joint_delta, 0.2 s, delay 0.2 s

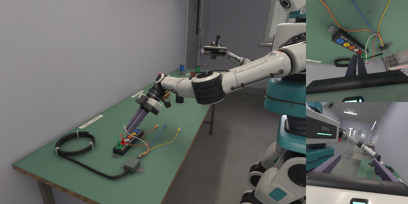R joints 43 35 -24 90 -47 90 -66, 412 -84 324, -34 94 -7, 94 34 7, 128. L joints 67 44 -80 81 -150 93 -74, 588 453 66, 28 66 -70, -92 39 0, 7. Torso joints 366. Base. Camera 97 982 467, 53 -77 -36, -83 -56 -2

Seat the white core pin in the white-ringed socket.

L492497498493497491506493 B500500500
